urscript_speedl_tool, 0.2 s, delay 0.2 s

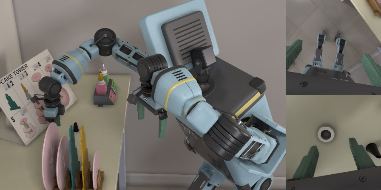R -371 1020 1434, 1 100 1, 6 -1 100, 57. L 30 751 1076, 0 100 0, -54 0 84, 110. Base. Camera 1096, 0 51 86, 100 0 0

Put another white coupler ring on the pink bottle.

speedl(in_tool([0.000, -0.006, 0.000, 0.00, 0.00, -0.06]), a=5) # right
rq_move(122) # right
speedl(in_tool([0.000, 0.000, 0.000, 0.00, 0.00, 0.00]), a=5) # left
rq_move(0) # left
set_base([0.000, 0.000, 0.00])
